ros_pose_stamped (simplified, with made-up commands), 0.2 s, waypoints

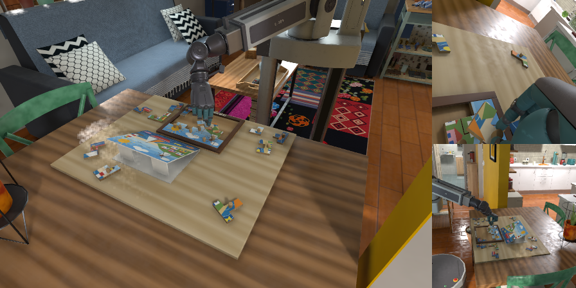R 544 -238 85, 1 -1 -100, 82 57 0, 0, tips 15 40 122, 19 63 122, 6 37 87, -9 31 78, -19 32 70. Base. Camera 1240 93 596, -72 -31 -63, -39 92 0
pose: {position: {x: 0.5438, y: -0.2376, z: 0.0852}, orientation: {x: 0.466, y: 0.885, z: -0.003, w: 0.010}}
gripper: {position: 0.0000}
thumb: {thumb_x: 0.0151, thumb_y: 0.0400, thumb_z: 0.1221}
index: {index_x: 0.0187, index_y: 0.0627, index_z: 0.1222}
middle: {middle_x: 0.0059, middle_y: 0.0366, middle_z: 0.0872}
ring: {ring_x: -0.0088, ring_y: 0.0313, ring_z: 0.0782}
little: {little_x: -0.0186, little_y: 0.0320, little_z: 0.0704}
base: {forward: 0.0000, left: 0.0000, turn_left: 0.000}

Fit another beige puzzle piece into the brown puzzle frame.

pose: {position: {x: 0.5331, y: -0.2574, z: 0.0855}, orientation: {x: 0.334, y: 0.943, z: -0.004, w: 0.004}}
gripper: {position: 0.0005}
thumb: {thumb_x: 0.0149, thumb_y: 0.0456, thumb_z: 0.1201}
index: {index_x: 0.0188, index_y: 0.0590, index_z: 0.1214}
middle: {middle_x: 0.0060, middle_y: 0.0362, middle_z: 0.0871}
ring: {ring_x: -0.0084, ring_y: 0.0313, ring_z: 0.0779}
little: {little_x: -0.0183, little_y: 0.0321, little_z: 0.0707}
